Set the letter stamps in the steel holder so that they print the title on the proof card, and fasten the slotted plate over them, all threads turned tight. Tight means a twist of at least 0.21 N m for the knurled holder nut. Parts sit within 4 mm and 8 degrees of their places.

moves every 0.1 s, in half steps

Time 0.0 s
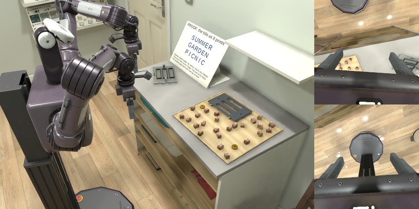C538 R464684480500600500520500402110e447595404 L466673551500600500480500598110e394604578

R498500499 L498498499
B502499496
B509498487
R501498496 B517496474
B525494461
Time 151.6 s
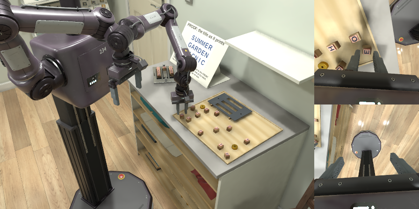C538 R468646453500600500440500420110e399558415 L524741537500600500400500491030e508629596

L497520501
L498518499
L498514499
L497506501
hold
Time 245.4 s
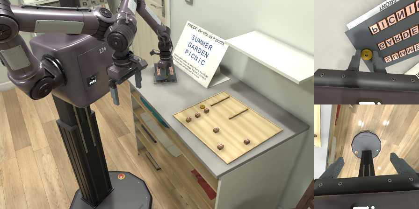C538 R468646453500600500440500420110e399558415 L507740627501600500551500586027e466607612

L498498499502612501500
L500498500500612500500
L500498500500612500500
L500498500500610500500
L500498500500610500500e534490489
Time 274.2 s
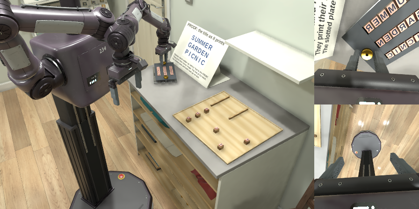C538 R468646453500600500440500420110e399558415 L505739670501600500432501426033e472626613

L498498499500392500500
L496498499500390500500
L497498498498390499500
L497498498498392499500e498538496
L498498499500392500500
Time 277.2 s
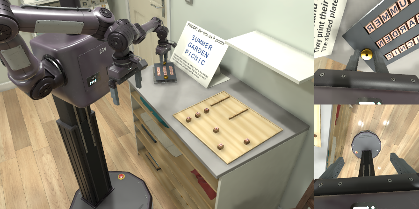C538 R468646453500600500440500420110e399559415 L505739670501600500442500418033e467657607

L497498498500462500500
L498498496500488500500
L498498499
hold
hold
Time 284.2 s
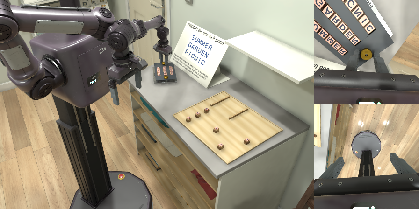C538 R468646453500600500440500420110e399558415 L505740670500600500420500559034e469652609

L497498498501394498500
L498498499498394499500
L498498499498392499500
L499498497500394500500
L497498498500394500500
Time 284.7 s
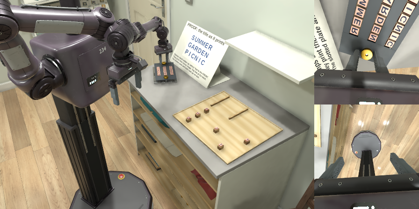C538 R468646453500600500440500420110e399558415 L505740670500600500408500461034e468655607

L497498498500396500500
L498498499500412500500
L498498499501434498481e498522489
L497498498500464500500
L497498498500488500500
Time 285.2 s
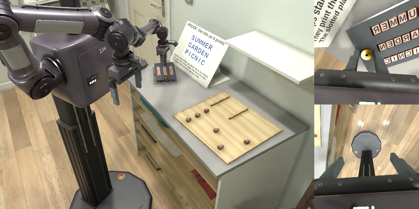C538 R468646453500600500440500420110e399558415 L505740670501600500457500410031e467659605

hold
hold
hold
L498498499500506500500
L498498499500530500500
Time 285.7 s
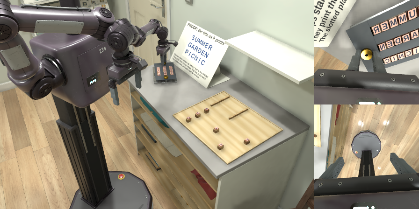C538 R468646453500600500440500420110e399558415 L505740670500600500453500412027e467659605

L498498499501558498500
L498498499501584498500
L498498499500602500500
L498498499502610501500
L498498499502612501500
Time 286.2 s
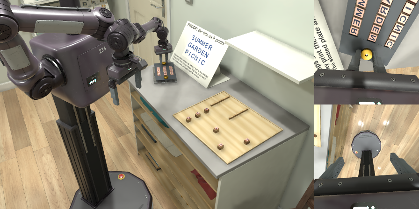C538 R468646453500600500440500420110e399558415 L505740670500600500402500482027e467656607

L498498499500612500500
L497498498500612500500
L497498498500612500500
L497498498500612500500
L497498498500612500500
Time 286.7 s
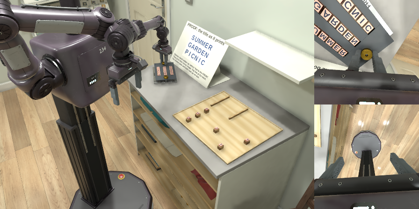C538 R468646453500600500440500420110e399558415 L505740670501600500431501572027e468652609

L497498498500612500500
L496498499500612500500
L496498499500612500500
L496498499502612501500
L496498499502612501500
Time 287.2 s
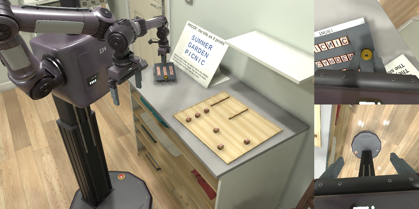C538 R468646453500600500440500420110e399558415 L505740669500600499541500591027e470649610

L497498501500612500500
L497498501501612498500
L497498501503612499500
L497498501502612501500
L497498501502612501500
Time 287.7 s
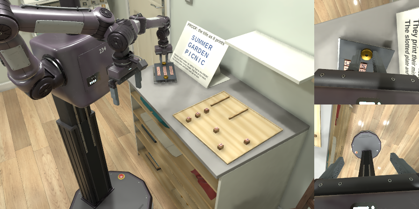C538 R468646453500600500440500420110e399558415 L505740669500600500600500506027e470645611

L497498501501612498500
L497498501501610498500
L497498501502610501500e502486504
L497498501502612501500
L497498501500612500500
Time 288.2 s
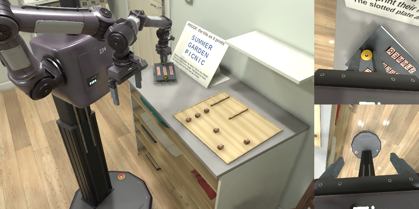C538 R468646453500600500440500420110e399559415 L505740670500600500552500415026e469640612

L497498501500612500500
L497498501503612499500
L497498501503612499500e502476504
L497498501500608500500
L497498501500592500500
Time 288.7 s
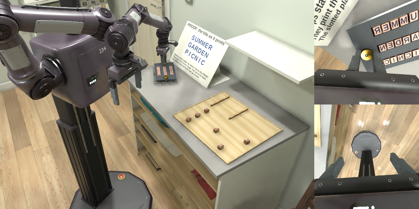C538 R468646453500600500440500420110e399558415 L505740670501600500459500409026e470632613

L497498501502570501500
L497498501502540501500
hold
hold
L497498501500498500510
L497498501500500500507
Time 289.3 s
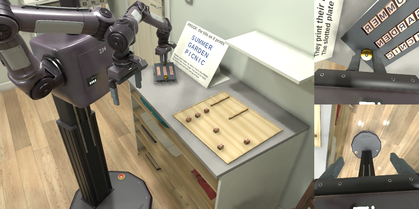C538 R468646453500600500440500420110e399558415 L505740670500600500431500428026e472629613

hold
hold
hold
hold
L498498496501494498500
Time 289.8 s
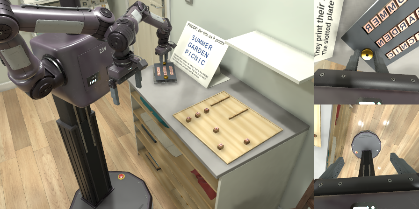C538 R468646453500600500440500420110e399558415 L505740670500600500431500428033e472629613

L498498496501470498500
L496496499500442500500
L498496499500418500500e497532501
L498498499500400500500
L497500498498392499500
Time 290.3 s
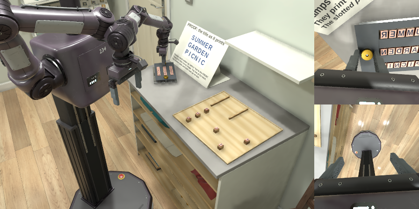C538 R468646453500600500440500420110e399558415 L505740670501600500496500400033e469634613

L497498498500390500500
L497498498500390500500
L497498498500392500500
L497498498500392500500
L498498499500390500500
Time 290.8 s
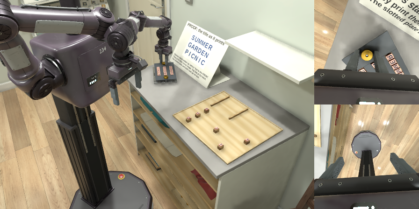C538 R468646453500600500440500420110e399558415 L505740670500600500586500448033e469641612

L498498499500390500500
L498498496500392500500
L497498498500390500500
L497498498500390500500
L498498496500392500500
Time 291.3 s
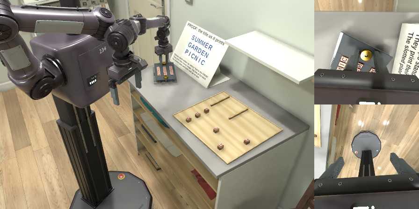C538 R468646453500600500440500420110e399558415 L505740670500600500587500550033e470646611

L497498498500392500500
L497496498500390500500
L497496498500390500500
L498498496501392498500
L498500496500390500500
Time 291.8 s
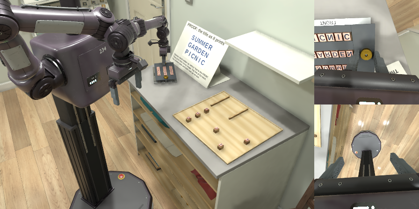C538 R468646453500600500440500420110e399558415 L505740670500600500499500600033e469649610

L497498498500390500500
L499496497500390500500
L497498498500390500500
L497498498499392497500
L497498498501392498500
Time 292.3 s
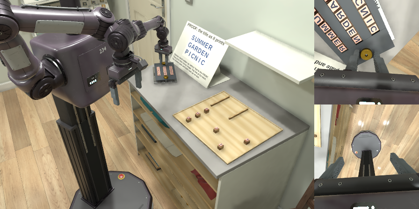C538 R468646453500600500440500420110e399558415 L505740670501600500412501547033e468652609

L497498498500390500500
L498498499500390500500e503516492
L498500499498390499500
L497500498498390499500
L498498499500394500500
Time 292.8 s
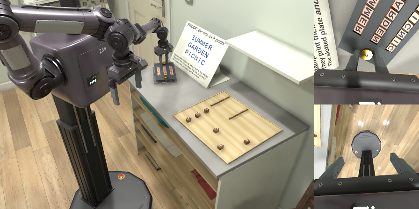C538 R468646453500600500440500420110e399558415 L505740670501600500416500446033e468656607

L498498499500410500500
L497498498500430500482
L497498498502462501500
hold
hold
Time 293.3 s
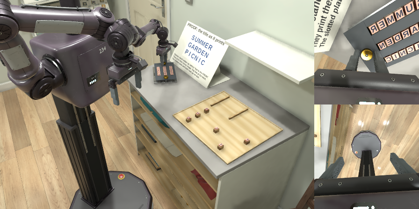C538 R468646453500600500440500420110e399558415 L505740670500600500446500416033e467659605

hold
hold
L498496499501504498500
L498496499501528498500
L498496499500556500500
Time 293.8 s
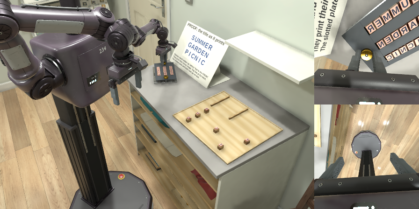C538 R468646453500600500440500420110e399558415 L505740670500600500434500425027e466659606

L498496499500582500500
L498496499500602500500
L498498499500608500500
L498498499500610500500
L498498499500610500500
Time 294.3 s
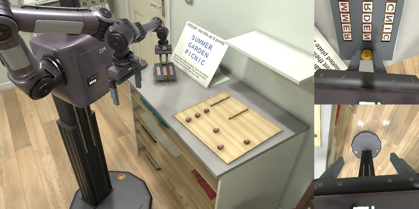C538 R468646453500600500440500420110e399558415 L505740670500600500401500515027e468655608

L498498499500610500500
L497498498500610500500
L497498498500610500500
L497498498500610500500
L496498499500610500500
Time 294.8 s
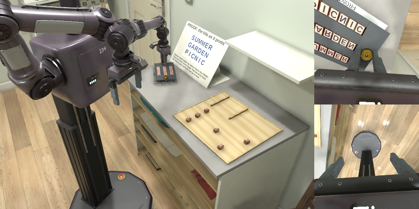C538 R468646453500600500440500420110e399558415 L505740670500600500465501594027e469651609

L496498499500608500500
L497498501500608500500
L497498501500610500500
L497498501503610499500
L497498501503610499500
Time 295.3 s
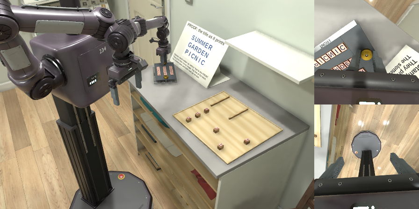C538 R468646453500600500440500420110e399558415 L505740669500600500565500576027e470648610

L497498501500610500500
L497498501500610500500
L497498501503610499500
L497498501503610499500
L497498501501608498500
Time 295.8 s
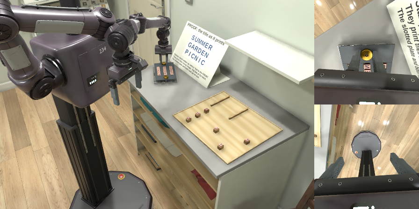C538 R468646453500600500440500420110e399558415 L505740669500600500598500480027e469644611

L497498501501610498500
L497498501503610499500
L497498501502608501500e502484504
L499498502500608500500
L499498502500610500500
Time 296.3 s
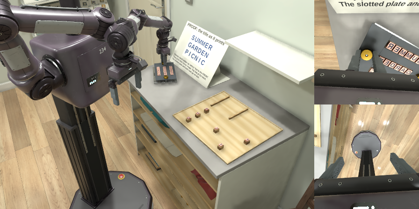C538 R468646453500600500440500420110e399559415 L505740669500600500531500405027e469639612

L499498502503610499500
L499498502503610499500e506474506
L497498501502606501500
L497498501500590500500
L497498501500570500500
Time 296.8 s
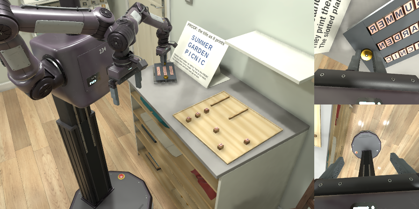C538 R468646453500600500440500420110e399558415 L505740670501600500439500420027e471631613

L498498499500538500500
L498498499500512500500
hold
hold
L497498501500498500510
L497498501500498500507
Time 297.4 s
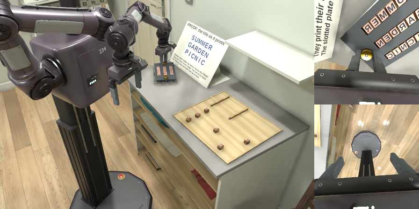C538 R468646453500600500440500420110e399558415 L505740670500600500431500428027e472629613

hold
hold
L497498498500496500500
L497496498501476498500
L497496498501450498500e490520501
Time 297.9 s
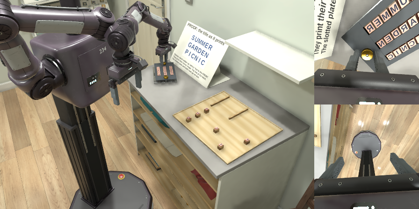C538 R468646453500600500440500420110e399559415 L505740670501600500437501422034e471630613

L497498498500426500500
L498500496500410500500
L498498499500404500500
L497498498500404500500
L497498498500404500500
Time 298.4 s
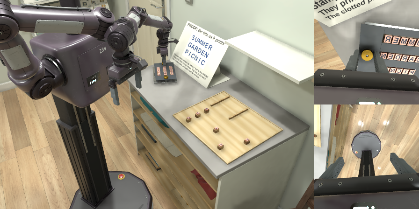C538 R468646453500600500440500420110e399558415 L505740670501600501507500400034e469636613

L497498498500404500500e505530496
L497498498500404500500
L497498498498404499500
L498496499500404500500
L498498499500408500500
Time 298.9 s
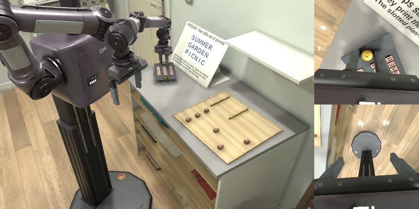C538 R468646453500600500440500420110e399558415 L505740670500600500589500455034e469642612

L497498498500422500500
L497498498500440500500
L497498498500466500500
hold
hold
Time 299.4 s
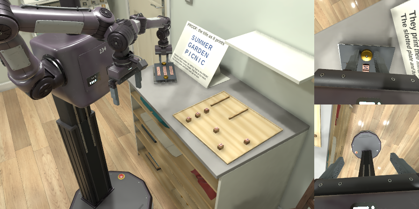C538 R468646453500600500440500420110e399558415 L505740670500600500600500500034e470645611

hold
hold
L498496496
hold
L495498497
hold
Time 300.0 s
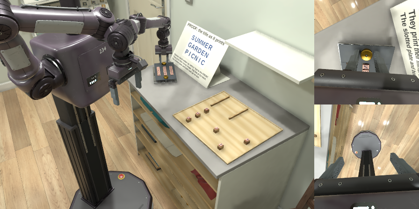C538 R468646453500600500440500420110e399558415 L505740670500600500600500500034e469645611

hold
hold
L498496496500500500481
L498496496500504500500
L498498496500526500500
L499498497501550498500
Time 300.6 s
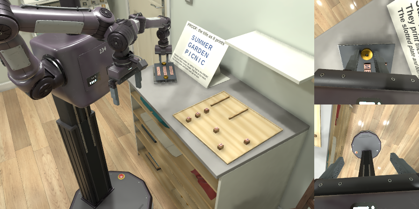C538 R468646453500600500440500420110e399558415 L506740669500600500599500485034e469644611

L498498499501574498500
L496498499500590500500e506492502
L498498499500580500500
L498498496500564500500
L497498498500558500500
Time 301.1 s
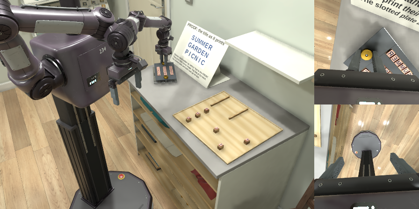C538 R468646453500600500440500420110e399559415 L505740669500600500565500424026e468641612

L497498498500556500500
L497498498500556500500
L498498496500552500500
L499498497500532500500
L499498497500512500500
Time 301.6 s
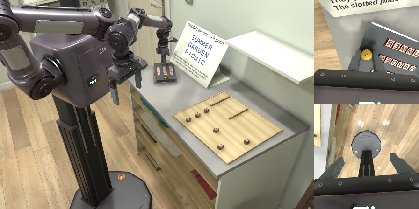C538 R468646453500600500440500420110e399559415 L505740669500600500529500404026e468637613

hold
hold
L499498497500522500500
L499498497500546500500
L498498496500552500500
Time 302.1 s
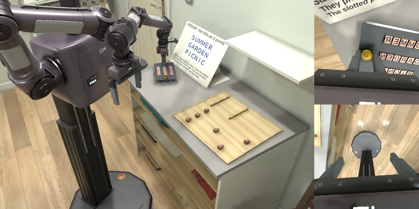C538 R468646453500600500440500420110e399559415 L505740670500600500508500400027e469636613

L498498496500550500500e504494501
L499498497498532499500
hold
hold
L498496496501522498500
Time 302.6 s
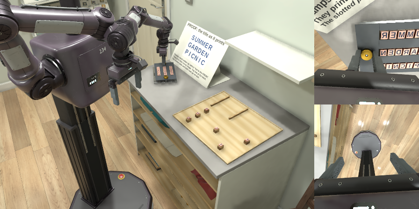C538 R468646453500600500440500420110e399559415 L505740670500600500488500401027e470635613

L498496496501542498500
L498498496500546500500
L498498496500544500500
L497498498500528500500
hold
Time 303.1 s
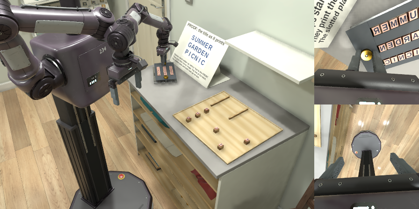C538 R468646453500600500440500420110e399559415 L506740669501600500456500410027e470632613

hold
L497496498500502500510
hold
hold
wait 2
L496488499
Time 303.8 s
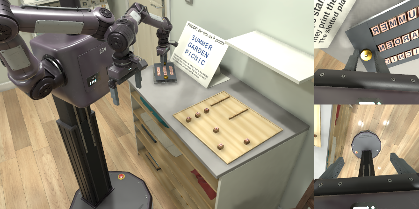C538 R468646453500600500440500420110e399559415 L505740669501600500455500411037e470631613

L496474499
L493452500500498500500
L487432501500492500540e475466505
L465418506500478500540
L439416513498462499540
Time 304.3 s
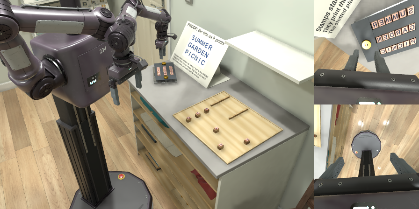C538 R468646453500600500440500420110e399559415 L502726670500600501462501407037e462622614

L415428520498444499540
L400446525498434499540
L397468525500432500534
L407486525500438500500
L432496515498456499500
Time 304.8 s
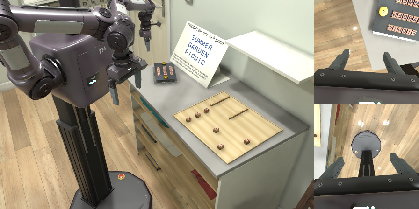C538 R468646453500600500440500420110e399558415 L479713677501600501515501401080e447617613

L458498509500472500500
L482500502
hold
L498498499500500500500
hold
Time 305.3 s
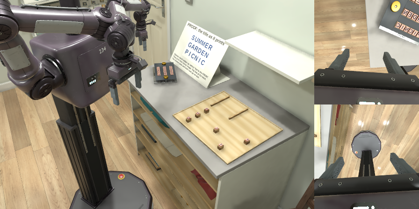C538 R468646453500600500440500420110e399558415 L471713679501600500532500405080e445618613

hold
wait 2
L499498497
L501498498
hold
hold
